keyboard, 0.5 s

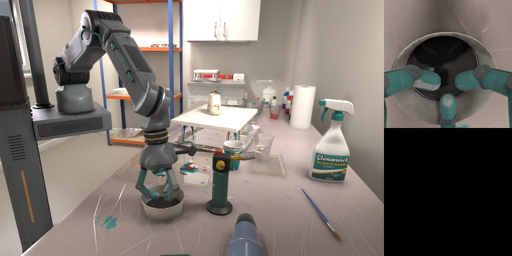R -72 359 555, 9 99 -10, -33 -7 -94, 18, tips 0 -17 133, 15 8 133, -15 9 133. Camera 401, 0 29 96, 100 -1 0

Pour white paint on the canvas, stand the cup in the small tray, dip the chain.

> a9 r61 w10 z34 thumb 0 -13 4 index 14 8 6 middle -14 8 6
